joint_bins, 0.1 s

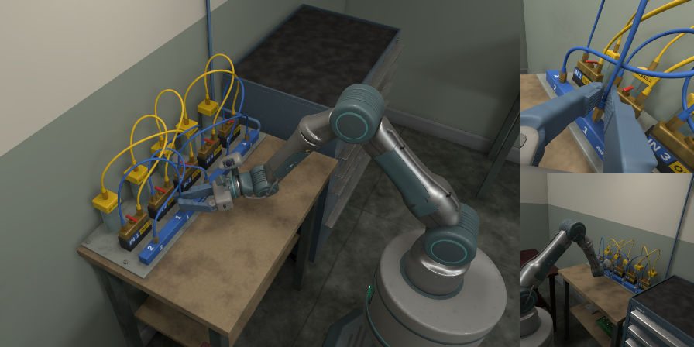R joints -3 41 110 140 59 14, 740 177 93, 79 60 -14, 61 -79 8, 7. Torso joints 27. Base. Camera 175 866 1051, 30 -65 -70, -90 -44 3

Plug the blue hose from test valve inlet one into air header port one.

128 128 128 128 128 128 0 128 128 128 128
